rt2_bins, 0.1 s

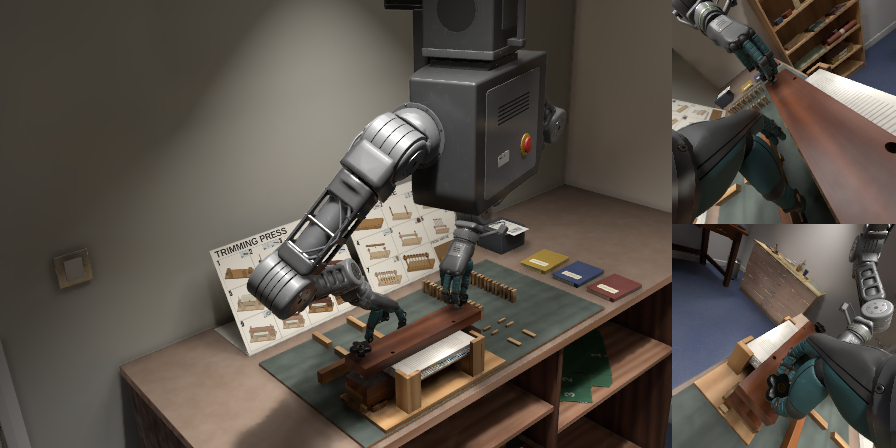R 94 -115 171, 1 2 -100, 1 100 2, 32, tips 14 23 124, 25 70 125, 6 70 125, -10 43 56. L 205 53 106, -1 0 -100, 32 95 0, 87, tips 15 4 124, 23 -97 126, 6 -98 125, -10 -40 66. Base. Camera -661 1316 1059, 57 -72 -39, -80 -60 -6

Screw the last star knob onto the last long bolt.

0 128 128 128 128 128 128 207 127 116 131 129 134 130 128 133 130 128 128 128 128 128 128 128 128 128 25 128 128 128 128 128 128 128 128 128 128 128 128 128 128 128
